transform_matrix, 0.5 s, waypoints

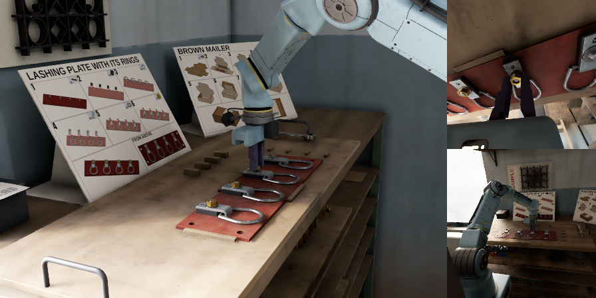R 631 -163 870, -1 0 -100, -13 -99 0, 16. Base. Camera 256 816 1187, 41 -87 -26, -91 -42 -2
matrix: 0.991 -0.134 -0.013 0.631 -0.134 -0.991 -0.002 -0.163 -0.012 0.004 -1.000 0.870; gripper: 0.016
base: 0.000 0.000 0.000

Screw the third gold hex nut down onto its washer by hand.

matrix: 0.842 -0.539 -0.010 0.627 -0.539 -0.842 0.000 -0.162 -0.008 0.006 -1.000 0.870; gripper: 0.000
